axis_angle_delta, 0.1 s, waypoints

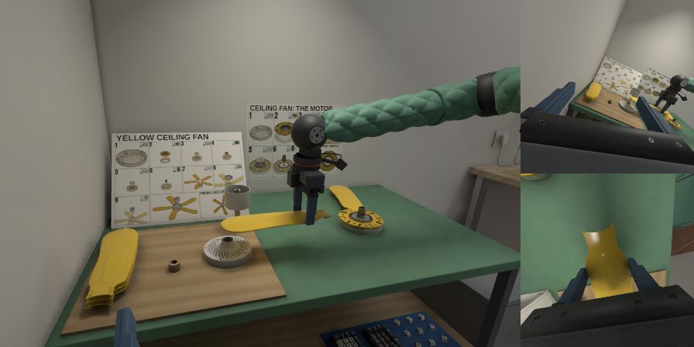R 659 -275 110, 0 1 -100, -86 52 1, 72. L 508 284 213, 91 -41 8, -42 -89 20, 110. Base. Camera 277 292 416, 66 -69 -29, -72 -69 3

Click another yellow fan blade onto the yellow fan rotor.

right position: -0.1 -6.1 0.1; rotation: -0.02 -0.01 1.00 13.5; gripper: 5.7
left position: 0.1 0.0 0.0; rotation: 0.23 0.23 0.95 0.7
base: 0.0 0.0 0.0
